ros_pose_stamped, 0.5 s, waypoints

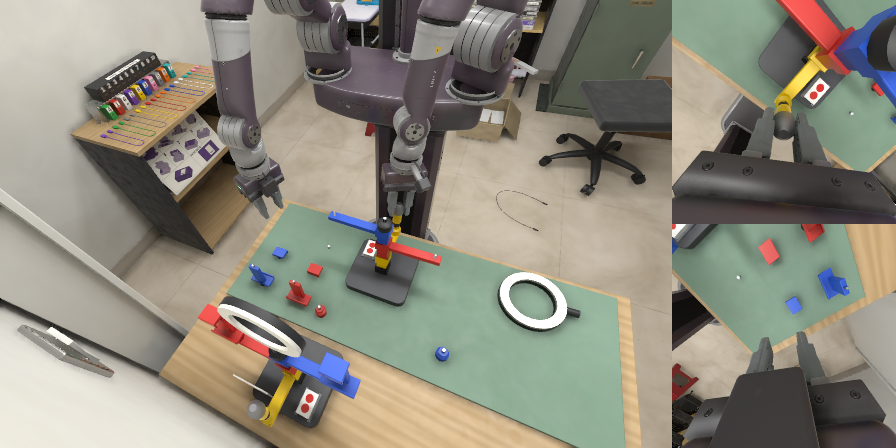R 431 -189 198, 0 0 -100, 93 -38 0, 33. L 294 94 150, 19 -1 -98, 48 -87 10, 27. Base. Camera 809 227 765, -53 -33 -78, -41 90 -11
right_pose: {position: {x: 0.4314, y: -0.1887, z: 0.1976}, orientation: {x: -0.830, y: -0.558, z: 0.002, w: 0.001}}
right_gripper: {position: 0.0334}
left_pose: {position: {x: 0.2936, y: 0.0937, z: 0.1497}, orientation: {x: 0.963, y: 0.253, z: 0.089, w: 0.027}}
left_gripper: {position: 0.0271}
base: {forward: 0.0000, left: 0.0000, turn_left: 0.000}

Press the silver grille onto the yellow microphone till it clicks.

right_pose: {position: {x: 0.4324, y: -0.1887, z: 0.1972}, orientation: {x: -0.830, y: -0.558, z: 0.004, w: 0.002}}
left_pose: {position: {x: 0.2945, y: 0.0941, z: 0.1421}, orientation: {x: 0.963, y: 0.251, z: 0.088, w: 0.027}}
left_gripper: {position: 0.0000}
base: {forward: 0.0004, left: -0.0003, turn_left: 0.000}
